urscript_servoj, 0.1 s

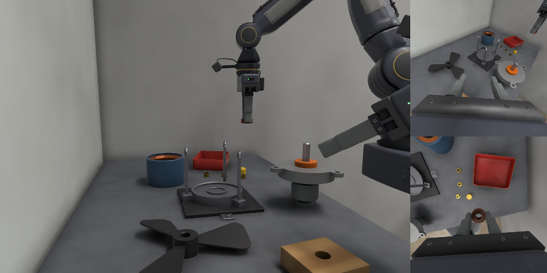R joints 35 9 -5 108 -18 52 -6, 317 -466 155, 0 0 -100, -41 -91 0, 32. L joints 22 43 41 123 -42 -7 -23, 443 -36 157, 35 -77 -53, -91 -41 0, 56. Torso joints 487. Base. Camera 790 266 235, -42 -90 -15, -91 42 -1
servoj([0.6073, 0.1525, -0.0935, 1.8802, -0.3162, 0.9030, -0.1068]) # right
rq_move(180) # right
servoj([0.3763, 0.7577, 0.7100, 2.1483, -0.7344, -0.1202, -0.4022]) # left
rq_move(126) # left
set_torso([0.487])
set_base([0.000, 0.000, 0.0000])

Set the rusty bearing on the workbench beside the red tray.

servoj([0.6754, 0.2189, -0.1357, 1.9130, -0.3013, 0.7808, -0.1679]) # right
rq_move(253) # right
servoj([0.3761, 0.7582, 0.7099, 2.1474, -0.7343, -0.1196, -0.4020]) # left
set_base([0.000, 0.000, -0.0004])
